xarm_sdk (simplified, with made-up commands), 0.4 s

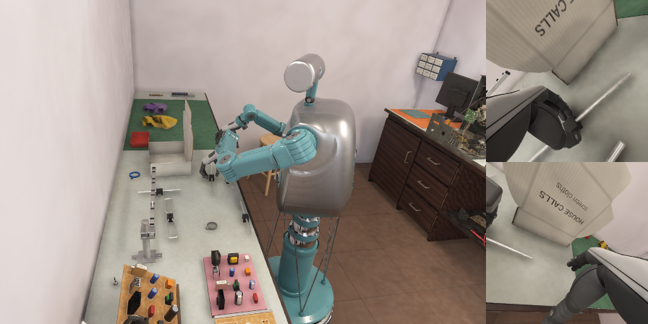R 492 -282 103, 0 0 -100, 100 0 0, 96, tips 15 -12 123, 21 106 124, 4 106 125. L 493 -58 28, -14 -6 -99, -91 -38 15, 33, tips 15 -23 124, 21 -71 125, 4 -71 125. Base. Camera 22 1313 886, 20 -86 -47, -96 -27 9
right.set_servo_cartesian([491.9, -282.0, 103.0, 179.9, -0.1, 90.1])
right.set_gripper_position(850)
right.move_thumb(15.0, -12.0, 123.1)
right.move_index(21.2, 105.6, 124.3)
right.move_middle(4.0, 106.3, 125.3)
left.set_servo_cartesian([492.7, -58.2, 28.3, 171.2, 0.0, -67.4])
left.set_gripper_position(295)
left.move_thumb(14.9, -23.0, 124.5)
left.move_index(21.1, -71.4, 125.1)
left.move_middle(4.3, -71.4, 124.9)
base.move(0.0, 0.0, 0.0)

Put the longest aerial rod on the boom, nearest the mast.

left.set_servo_cartesian([492.6, -58.3, 28.2, 171.2, 0.0, -67.4])
left.set_gripper_position(183)
left.move_thumb(15.0, -29.2, 124.5)
left.move_index(21.1, -65.0, 125.1)
left.move_middle(4.3, -65.0, 124.9)
base.move(-0.1, -0.2, 0.0)
